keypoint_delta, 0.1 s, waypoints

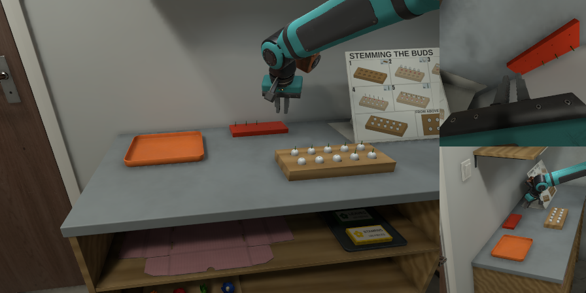R 194 260 812, 17 87 47, -94 0 33, 14. Camera 1155, -1 43 90, 100 3 0

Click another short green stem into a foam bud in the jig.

R438531584499500502499500501
